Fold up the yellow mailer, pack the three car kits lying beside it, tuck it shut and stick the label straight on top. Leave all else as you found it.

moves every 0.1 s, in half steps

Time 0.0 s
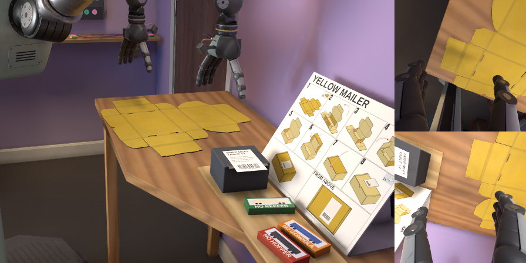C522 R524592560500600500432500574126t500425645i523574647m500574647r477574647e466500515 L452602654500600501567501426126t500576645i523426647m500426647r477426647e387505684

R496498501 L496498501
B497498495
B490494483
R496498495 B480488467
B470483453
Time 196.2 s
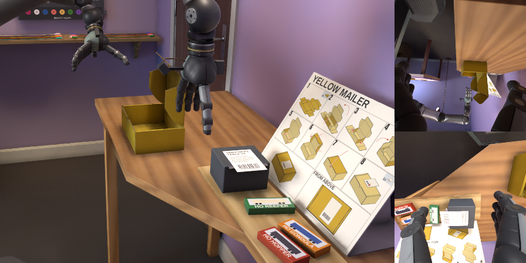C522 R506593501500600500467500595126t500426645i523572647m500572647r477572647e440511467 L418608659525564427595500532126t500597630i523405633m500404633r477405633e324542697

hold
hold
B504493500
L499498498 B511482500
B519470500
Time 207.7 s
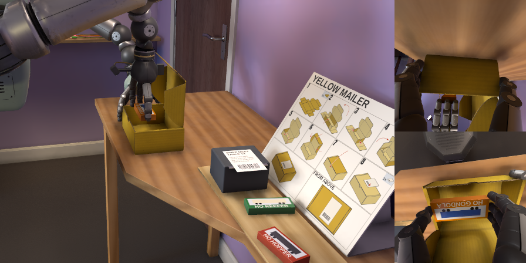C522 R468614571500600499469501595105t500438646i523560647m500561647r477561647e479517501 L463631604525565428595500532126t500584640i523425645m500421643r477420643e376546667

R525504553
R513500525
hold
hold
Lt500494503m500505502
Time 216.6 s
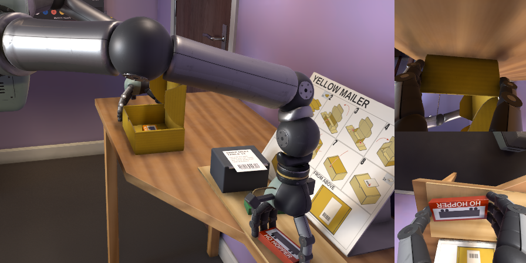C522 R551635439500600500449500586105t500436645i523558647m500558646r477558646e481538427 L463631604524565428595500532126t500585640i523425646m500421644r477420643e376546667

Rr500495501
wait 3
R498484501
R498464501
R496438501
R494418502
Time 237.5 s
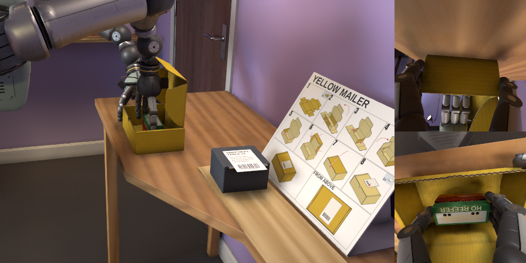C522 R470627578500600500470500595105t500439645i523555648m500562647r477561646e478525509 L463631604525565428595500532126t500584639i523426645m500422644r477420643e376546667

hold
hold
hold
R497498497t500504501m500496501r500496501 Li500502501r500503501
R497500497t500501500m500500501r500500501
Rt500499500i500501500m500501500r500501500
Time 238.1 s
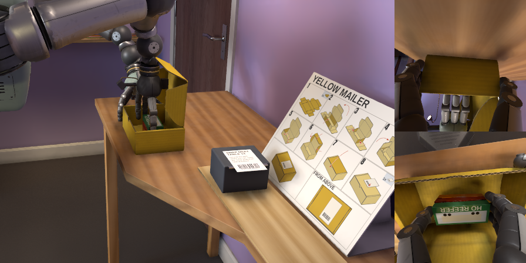C522 R470627578500600500470500595107t500439645i523555648m500563647r477563647e478525509 L463631604525565428595500532126t500584639i523425645m500422644r477420643e376546667

hold
R499498498t500499500i500502500m500501500r500501500
Rt500499500i500502500
Rt500495500i500506500m500505500r500505500
Rt500491500i500511500m500507500r500507500 Lt500494503r500502501
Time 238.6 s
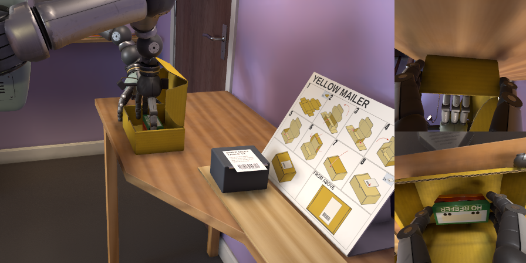C522 R470627578500600500470500595115t500435645i523560648m500567647r477567646e478525509 L463631604525565428595500532126t500584639i523425645m500422644r477420643e376546667

Rt500491500i500513499m500507500r500507500
Rt500493500
Ri500505499m500501500
hold
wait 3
R499500498
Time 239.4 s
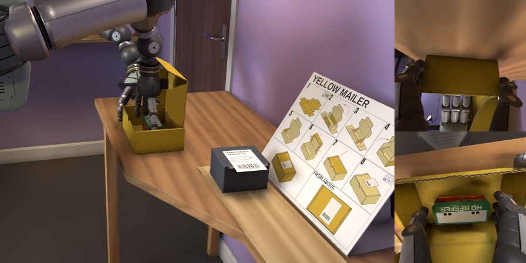C522 R470627578500600500470500595126t500426645i523571647m500572647r477572646e478525509 L463631604525565428595500532126t500584639i523425645m500422644r477420643e376546667

R499498498
R499494498
R497482497
R495464497
R495454497
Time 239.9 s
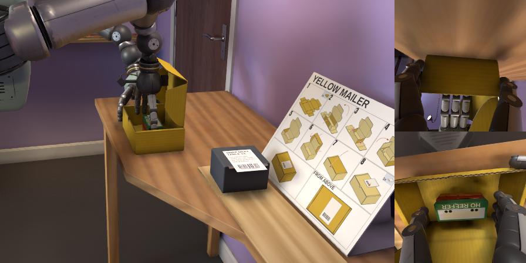C522 R470623578500600500469500595126t500426645i523571647m500572647r477572646e478523509 L463631604525565428595500532126t500584639i523425645m500422644r477420643e376546667

R495450497
R497460497
R497482497
hold
hold
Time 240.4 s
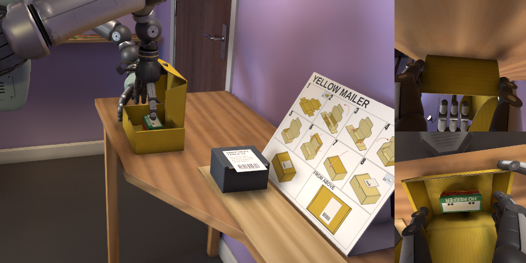C522 R469616578500600500470500595126t500426645i523572647m500572647r477572646e477519507 L463631604525565428595500532126t500584639i523425645m500422644r477420643e376546667

hold
R496494476t500502500i500499500m500498500r500498500e504490484 Lt500493503i500503501
R493490450t500505500i500495500m500495500r500494500 Lt500492504r500503502
R491486424t500508500i500492500m500492500r500491500
R494484404t500510500i500490500m500490500r500490500 Lr500504502
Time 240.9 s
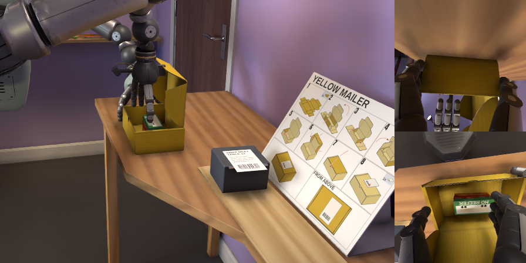C522 R468614566500600500470500595115t500432645i523565647m500565647r477565647e480517499 L463631604525565428595500532126t500584640i523426646m500422644r477419643e376546667

R506488395t500510500i500490500m500490500r500490500e523486409
R519494395t500508500i500489500m500490500r500489500
R526498398t500506499i500489499m500489499r500489500
R531498400t500506499i500489500m500489500r500489500
R536494411505500503500t500507499i500495500m500490500r500495500e504504393
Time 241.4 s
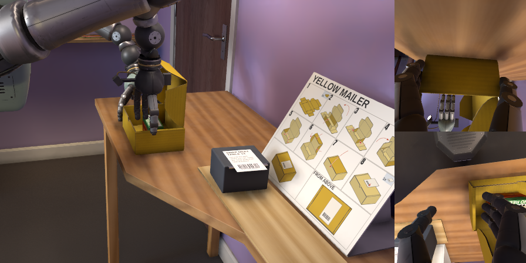C522 R474613541500600500470500595090t500442645i523550646m500550646r477550647e485515471 L463631604525565428595500532126t500584640i523426646m500422644r477420643e376546667

R538488427515500508500t500508500i500495500m500495500r500495500e498510378
R544478455532498518500t500509500i500496500m500496500r500496500e490528366
R549468482546498525500t500499500i500499500m500499500r500498500
R555462495551500527500t500503500i500496500m500496500r500496500
R556462501555500528500t500501500i500498500m500499500r500499500
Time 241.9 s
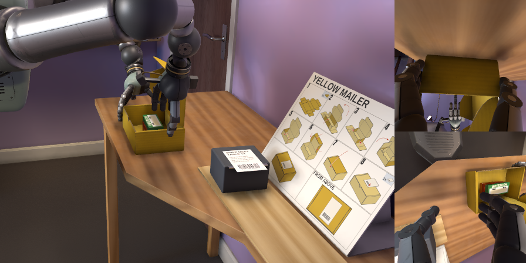C522 R487605532480591537473459587077t500449645i523544647m500543647r477544647e482524436 L463631604525565428595500532126t500584640i523426646m500422644r477420643e376546667

R554464508556498530500t500505500i500499500
R549468512555498528500i500499500m500499500r500499500
R547474518555500528500t500508500i500496500m500497500r500496500
R546480525558500530500t500502500i500501500m500501500r500501500e500564485
R542486532557498528500t500501500i500501500r500501500
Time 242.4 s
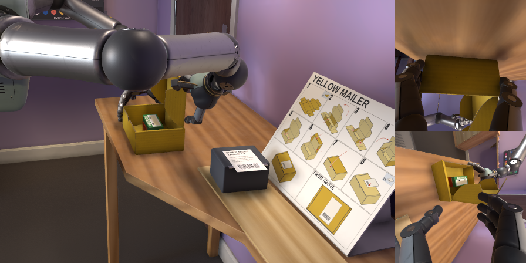C522 R501597538459552575490416553070t500455645i523543647m500543647r477543647e479541423 L463631604525565428595500532126t500584640i523426646m500422644r477420643e376546667

R537488537555498528500
R536490540556500530500
R534492540554500529500
R526496534544500523500
R516496527532500518500
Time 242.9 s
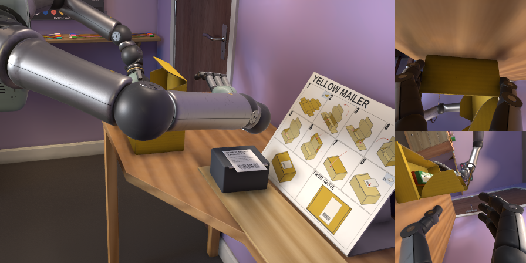C522 R510594548451503587512401510072t500455645i523544647m500544647r477544647e481565430 L463631604525565428595500532126t500584640i523426645m500422644r477420643e376546667

R506496515517500510500
hold
R496498501
hold
Li500504502r500503501
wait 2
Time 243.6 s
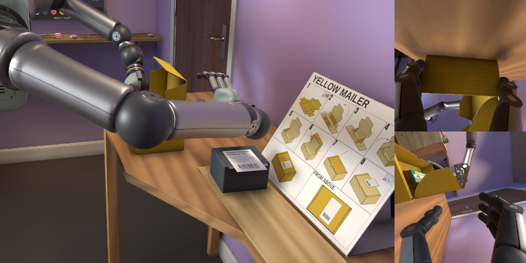C522 R510593549451497587515401506072t500455645i523544647m500544647r477544647e481570433 L463631604525565428595500532126t500584640i523426646m500422644r477420643e376546667

hold
hold
R493498512t500503500i500496500m500496500r500496500
R489496528502498499500t500507500i500493500m500493500r500493500
R484494548502496499500t500510500i500490500m500490500r500490500
R481492559501496498500t500507500i500494500m500494500r500494500
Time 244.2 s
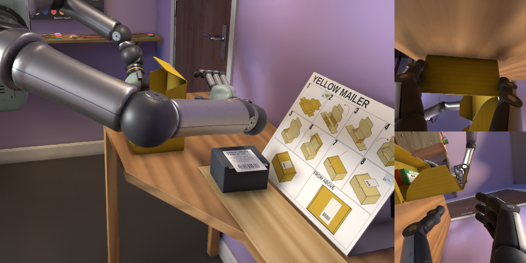C522 R508593557449497586515401505058t500461645i523536647m500537647r477536647e483571437 L463631604525565428595500532126t500584640i523426646m500422644r477420643e376546667

R478492564501496498500t500507499i500496500m500496500r500496500
R478492562501496498500t500501500i500499500m500499500r500499500
R476492550504496491500t500503500i500496500m500496500r500496500
R474490532506496484500t500505500i500497500m500497500r500497500
R470490512508496475500t500516497i500492499m500492499r500492499
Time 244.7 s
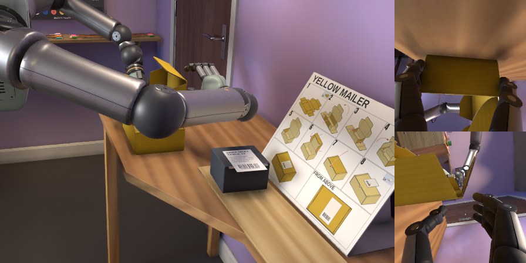C522 R501591570445499584505400502048t500467645i523532647m500532647r477532647e486571446 L463631604525565428595500532126t500584640i523426646m500422644r477420643e376546667

R468488496510496468500t500502500i500498500m500498500r500498500
R468490488509496466500e503462482
R467490486509496466500
R468490488511496464500
R468490488511496464500
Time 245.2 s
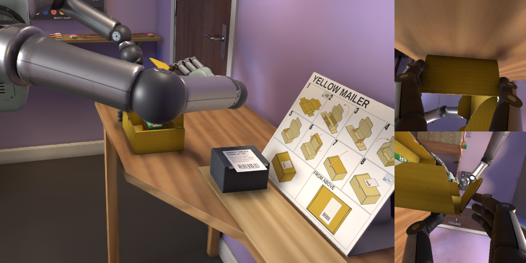C522 R493589568444509582473404492045t500468645i523530647m500530647r477530647e487562441 L463631604525565428595500532126t500584640i523426646m500422644r477420643e376546667

R468492488509496466500
R470498490509496464500
R471502491507496465500
R473504491507496465500
R475506490507496465500
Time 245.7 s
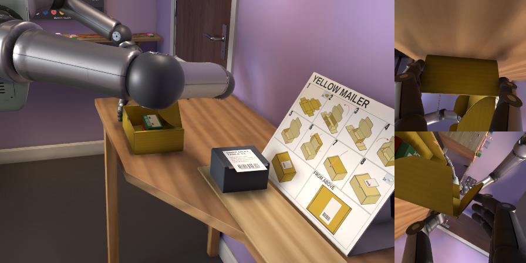C522 R485589566446521582444419483045t500467645i523531647m500530647r477530647e486553437 L463631604524565428595500532126t500584640i523426646m500422644r477420643e376546667

R473508491507496465500
R473508491507496465500
R473508491507494465500e498468492
R473508491507494465500
R475508490507496465500i500499500 Lm500506503
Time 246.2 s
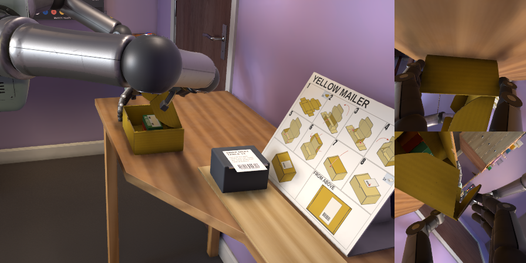C522 R479592564450531581423441476046t500467645i523531647m500530647r477530647e484545433 L463631604524565428595500532126t500584640i523426646m500422644r477420643e376546667

R476514490505496465500t500501500
R477518492505496464500
R479524493505498464500
R481528493505498464500i500498499
R482530495505498464500
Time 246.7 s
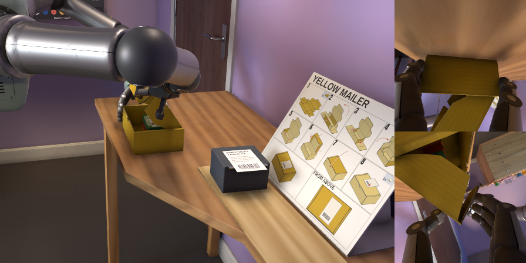C522 R473598562462543582408474471045t500468645i523532647m500530647r477530647e483542430 L463631604524565428595500532126t500584640i523426646m500422644r477420643e376546667

R484530494505498465500
R488536495505498464500i500497500
R495538497503500466500e502502506
R498532499503500474500i500496500e504498505
R500522500502500483500i500495500e504502505
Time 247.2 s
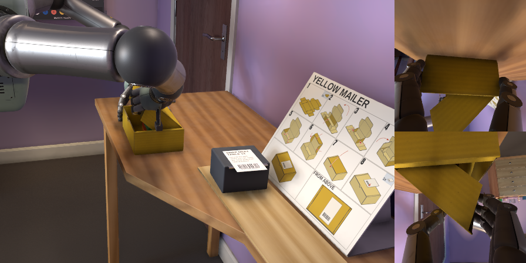C522 R471607561474549583405502469045t500468645i523533647m500531647r477530647e482542430 L463631604524565428595500532126t500584640i523426646m500422644r477420643e376546667

R502512499501500489500i500494500
Ri500494499
Ri500494499
Ri500494499
Ri500494499
R499500498499500498500
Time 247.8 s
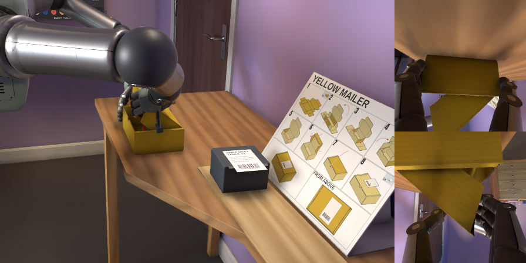C522 R471608561476550583405506469045t500468645i523532647m500531647r477530647e482542430 L463631604525565428595500532126t500584640i523426646m500422644r477420643e376546667

R495504497500500494500i500494499 Li500503501r500504502
R490512494503500487500i500494499
R483518492503500482500i500494499
R481520491501500487500i500494499
R483518492493502498500t500502499
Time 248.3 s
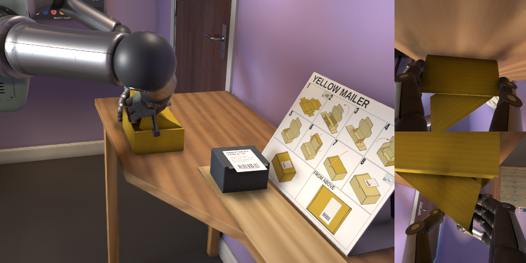C522 R469612560482551584406517469048t500465645i523530647m500531647r477530647e482544429 L463631604525565428595500532126t500584640i523426646m500422644r477421643e376546667

R488512495491502505500
Rt500503499i500496499m500499500
Rt500506499i500497500m500498500r500498500
Rt500510498i500496499m500496499r500496499
Rt500513498i500494499m500495499r500494499
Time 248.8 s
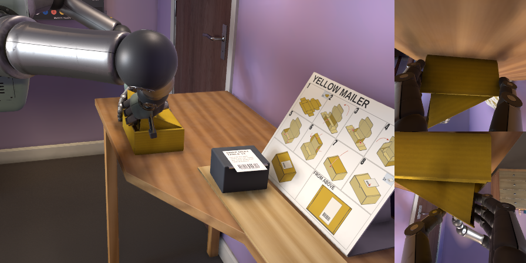C522 R467613560481554582406514469047t500465645i523531647m500529647r477529646e483543430 L463631604525565428595500532126t500584640i523426646m500422644r477421643e376546667

Rr500496499
R499502498498500507500t500510498
R499502498497502513500t500507499i500495499m500497500r500499500
R499504498496502516500t500505499i500497499m500499500r500499500
R499506498496502516500t500504500m500499500r500499500
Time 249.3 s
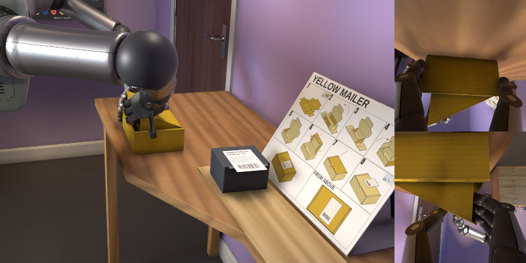C522 R467613560479554582405508470046t500466645i523529647m500529647r477529646e483544430 L463631604525565428595500532126t500584640i523426646m500422644r477421643e376546667

Rt500503500i500499500m500499500r500499500
Rt500502500r500499500
R502502499
Rt500503499
Ri500497499m500498499
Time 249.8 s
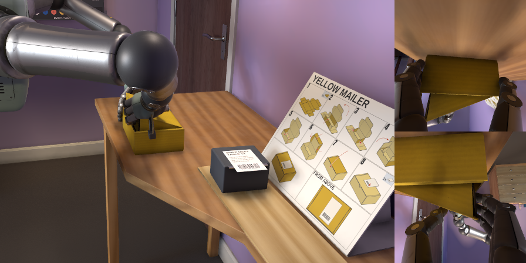C522 R467614560477554581405505470048t500466645i523531647m500531647r477530647e483544430 L463631604525565428595500532126t500584640i523426646m500422644r477421643e376546667

R499502498498500501500t500499500i500501500m500502500r500503500
R497504497499500498500t500492500i500508499m500508499r500510500
R493504496501500496500t500489501i500511500m500511500r500513500
R490502494502500493500t500489500i500509500m500510500r500511500
R488500495504498491500t500490500i500506500m500506500
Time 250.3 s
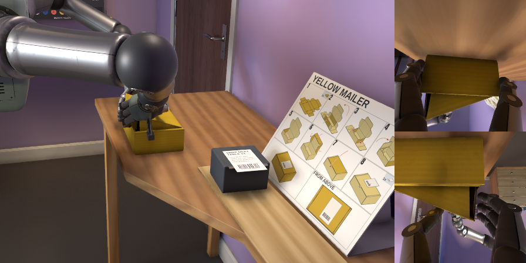C522 R466615559479554581405510469068t500457645i523543647m500542647r477542647e483544430 L463631604525565428595500532126t500584640i523426646m500422644r477421643e376546667

R486500495504498493500t500493500
R489502497501500498500t500497500i500501500
R491502496498500501500t500501500e502494508
R491500496497500503500
R491500496495500505500t500503500
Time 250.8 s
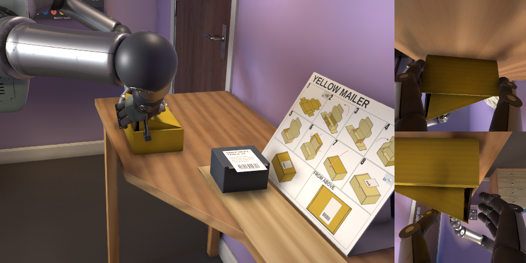C522 R464615558480555581405511469075t500451645i523544647m500544647r477543647e483544430 L463631604524565428595500532126t500584640i523426646m500422644r477421643e376547667

R491502496496500507500t500504500
R489508497496500509500t500505500
R486514495495500512500
R486516495495500512500t500506500
R491518496498500509500
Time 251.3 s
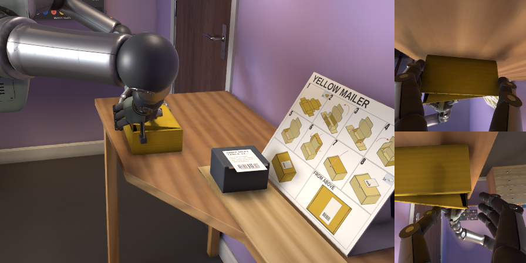C522 R461618558476556579405502469074t500452645i523544647m500544647r477543647e483545431 L463631604524565428595500532126t500584640i523426646m500422644r477421643e376547667

R491520496t500506500
R491520496499498502500
R491520496t500507500 Lm500505502r500505503
R493518496
R493514498t500507500
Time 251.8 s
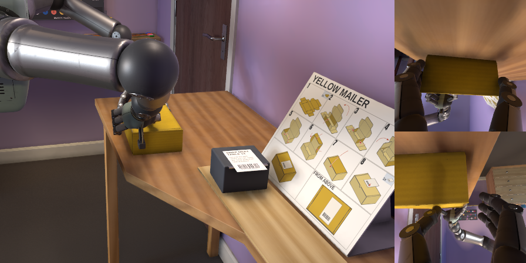C522 R460621557475555580405502469073t500453645i523544647m500544647r477543647e483547431 L463631604524565428595500532126t500584640i523426646m500422644r477419643e376547667

hold
Rt500507500
Rt500508500
hold
R495508495t500506500i500498500m500498500r500498500 Lt500495502i500502500m500503501r500505502
R495496495t500507500i500495500m500495500r500495500 Lt500499500i500501500m500501500r500501500
R495478497t500510500i500492500m500491500r500491500 Lt500501500i500499500m500499500r500499500
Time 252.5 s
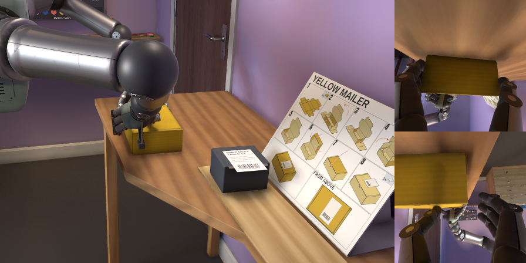C522 R460621557475555580405503469072t500453645i523544647m500543647r477543647e483547431 L463631604524565428595500532126t500584640i523426646m500422644r477419643e376547667

R498450499t500512500i500490500m500489500r500489500e497464497 Lt500501500m500499500r500499500
R499432498t500512500i500488500m500488500r500489500 Lt500501500i500499501m500499500r500499500
R503428495499502504500t500502500i500498500m500499500r500499500 Lt500501499i500499500m500499499r500500499
R513438486500504508500t500507499i500496499m500497499r500496499 L498496501t500503498i500497499m500497498r500498498
R535454461498508517500t500502500m500497500r500497500 L498486507t500506495i500492495m500493495r500494495
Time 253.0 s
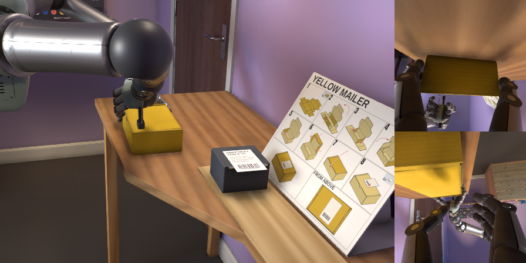C522 R461605556474555579405498470048t500466645i523533647m500532647r477532647e480538426 L463631604525564428595500532126t500586639i523424646m500420643r477416641e376546667

R558470439497514528500t500501500i500499500m500499500r500499500 L495474514500504500500t500509493i500486490m500490493r500491493
R567482426497516534500t500505500i500497500m500497500r500497500e457506435 L493460521500508500500t500509493i500485490m500489493r500492494
R571484420497516536500t500501500i500499500r500499500e457504443 L492450525504512499500t500505495i500489492
R572484422495516536500t500501500m500499500 L496452522509522495500t500502499m500496497
R572486422495518536500t500506499i500496500m500496500r500496500 L500456515516532491500
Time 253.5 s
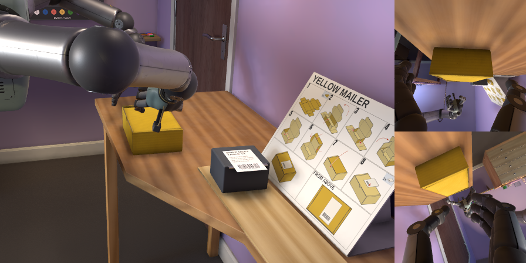C522 R479599537469549581407467485041t500470645i523530646m500528647r477529647e468540410 L461621610518566428597497522126t500595632i523408635m500408635r477407634e375542667

R571486425497516536500t500501500i500499500m500499500r500499500 L505462505523542487500
R570486423497516536500t500503500i500499500m500498500r500499500 L506466498529550484500t500499500e564458483
R572486422495518536500t500498501m500501500r500501500 L508466498533554483500e565454480
R570486423495518536500r500501500 L505466496533554483500
R571490425495516536500 L505466496531554483500
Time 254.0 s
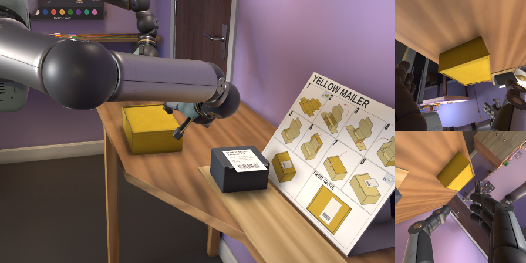C522 R500595516467542585422437501038t500471645i523528646m500527647r477527647e462543403 L463612611499583444595483474126t500594632i523407634m500407634r477407634e389529662

R571498425495516536500t500499500m500501500 L505468496531554483500
R571502425497518534500 L506468498531554483500
R570504423497518534500 L504468499533554483500
R570506423495518536500 L501468498533554483500
R571506425495518536500 L501468498532554481500
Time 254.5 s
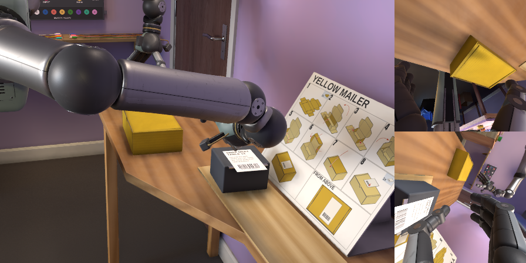C522 R520596495469534589450415515040t500470645i523528646m500528647r477528647e464545405 L465603612492596474566485426126t500594632i523407634m500407634r477407634e400513653

R569506427497516534500 L502470499531552483500
R569504425497516536500 L502472499529550484500e513450463
R571504425495518536500e539512545 L502476499523540487500
R568506430495518535500e541520551 L500482500516528491500
R551504445497514526500 L498492501509514495500
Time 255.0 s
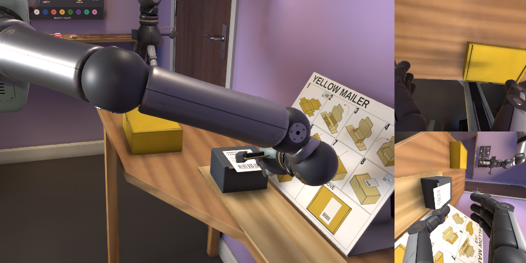C522 R538598476472528592481405523040t500470645i523528646m500528647r477528647e474547415 L466597612499600498531499405126t500594632i523407634m500407634r477407634e402502645

R534502464497508518500
R516500483498504509500 L497500503
hold
hold
hold
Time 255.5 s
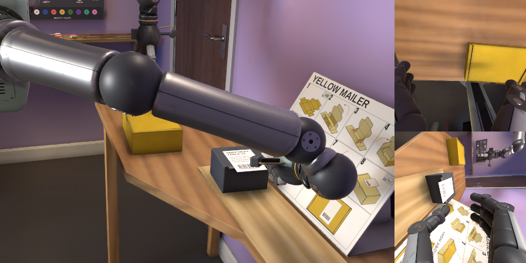C522 R545599469474526593493403525040t500470645i523528646m500528647r477528647e477550420 L466596612500600501527501404126t500594632i523407634m500407634r477407634e402502645

hold
hold
R497496503
hold
R497496503
hold
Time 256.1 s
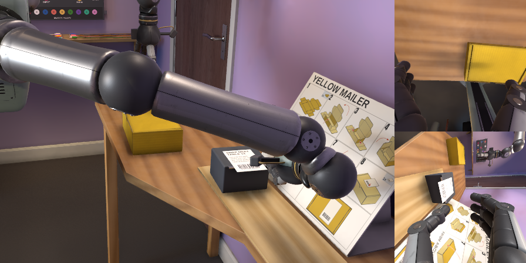C522 R545599469474526593493403525040t500470645i523528646m500528647r477528647e477550420 L466596612500600500527501404126t500594632i523407634m500407634r477407634e402502645

hold
R495502504 Lt500502499i500501501r500501501
R492524517 Lt500498502i500504503m500504502r500504503
R490548532 Lt500494505i500508506m500507505r500508506
R489564536 Lt500490507i500510507m500510507r500510507
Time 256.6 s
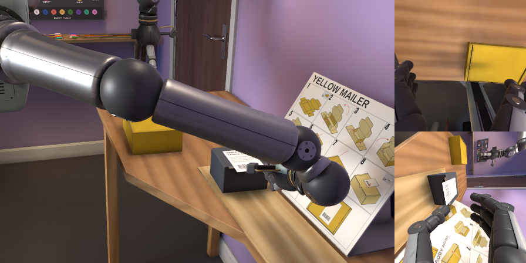C522 R544606474474526593493403525040t500470645i523528646m500528647r477528647e478553421 L466596612500600500527501404126t500592634i523412638m500412637r477412638e402502645

R489568534 Lt500489508i500511508m500511508r500511508
R491558527 Lt500488507i500512507m500512507r500512507
R493538519 Lt500489507i500512506m500512506r500512506
R494518508 Lt500489505i500512503m500512503r500512503
Lt500491504i500512502m500510502r500511502
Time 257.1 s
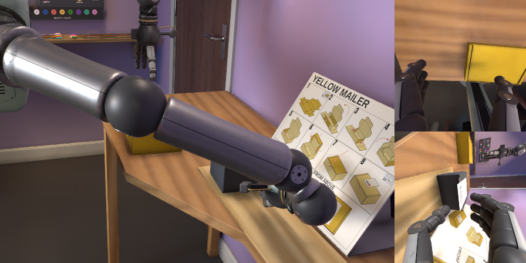C522 R543618479474526593493403525040t500470645i523528646m500528647r477528647e479560424 L466596612500600500527501404126t500578643i523427646m500427646r477428646e402502645

Lt500492502i500510500m500509501r500510500
Lt500494501i500509500m500509500r500510500
Lt500494500i500509500m500510500r500510500
Lt500492500i500510500m500511500r500510500
Lt500490500i500511500m500511500r500511500
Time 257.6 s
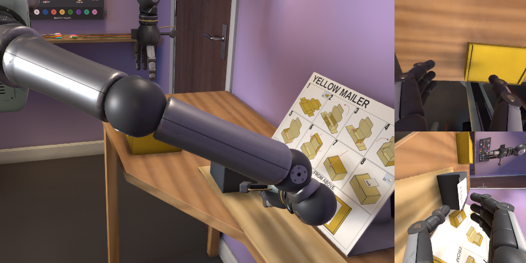C522 R543618479474526593493403525040t500470645i523528646m500528647r477528647e479560424 L466596612500600500527501404104t500566645i523445647m500444647r477445647e402502645

Lt500490500i500511500m500511500r500511500
Lt500490500i500511500m500511500r500511500
Lt500491499i500511500m500511500r500511500
Lt500490499i500512500m500512500r500511500
Lt500490500i500512500m500512500r500512500
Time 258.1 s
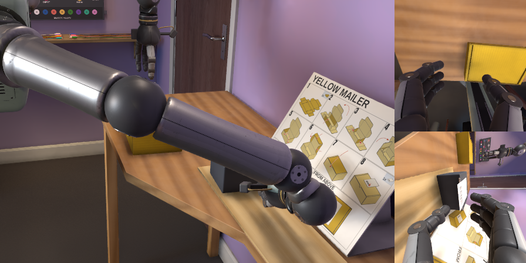C522 R543618479474526593493403525040t500470645i523528646m500528647r477528647e479560424 L466596612500600500527501404076t500553645i523460647m500460647r477460647e402502645

Lt500489500i500512500m500512500r500512500
Lt500489500i500511500m500511500r500511500
Lt500489500i500505500m500505500r500505500
Lt500490500i500504500m500505500r500504500
Lt500489500
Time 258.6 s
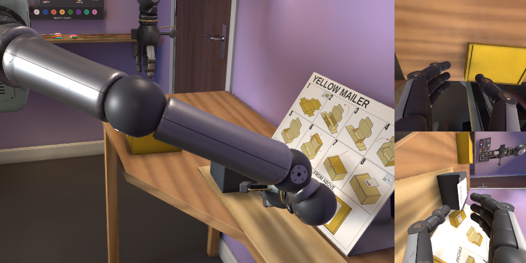C522 R543618479474526593493403525040t500470645i523528646m500528647r477528647e479560424 L466596612500600500527501404047t500538645i523473647m500473647r477473647e402502645

Lt500489500m500502500
Lt500498499i500502499m500502499r500502499
Lt500499500i500501500m500501500r500500499
R497498503 Lt500497500m500499500
R494500510 Lt500497500i500501500m500501500r500501500
R493502519 Lt500492498i500503499m500503499r500503500
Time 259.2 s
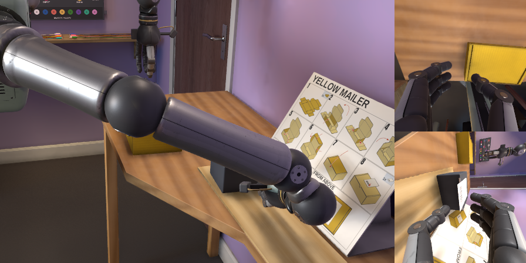C522 R543618479474526593493403525040t500470645i523528646m500528647r477528647e479560424 L466596612500600500527501404038t500530645i523475647m500475647r477475646e402502645

R491504527 Lt500498500i500499500m500499500r500500501
R489506534 Lt500498500i500499500m500500501r500500501
R487508537 Lm500498500r500498500
R489508534 Lm500499500
R491506527
